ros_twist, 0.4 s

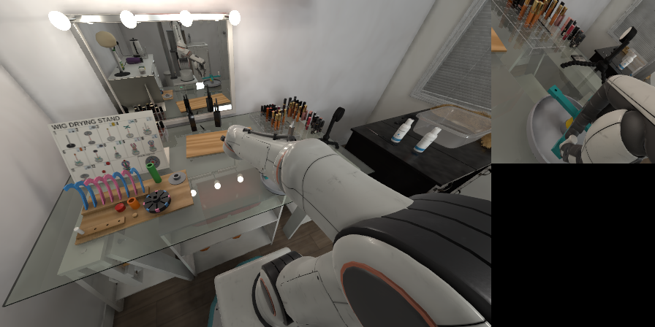R 451 -131 109, 0 -11 -99, 37 -92 10, 0, tips 21 55 176, 23 81 177, 10 64 90, -15 61 80, -31 59 72. Base. Camera 17 128 632, 68 -25 -69, -34 -94 0

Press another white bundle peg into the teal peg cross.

twist: {linear: {x: 0.000, y: 0.001, z: 0.012}, angular: {x: 0.00, y: 0.00, z: 0.00}}
gripper: {position: 0.000}
thumb: {thumb_x: -0.003, thumb_y: 0.002, thumb_z: -0.002}
index: {index_x: 0.000, index_y: 0.000, index_z: 0.000}
middle: {middle_x: 0.000, middle_y: 0.000, middle_z: 0.000}
ring: {ring_x: 0.000, ring_y: 0.000, ring_z: 0.000}
little: {little_x: 0.000, little_y: 0.000, little_z: 0.000}
cmd_vel: {linear: {x: 0.000, y: 0.000}, angular: {z: 0.000}}
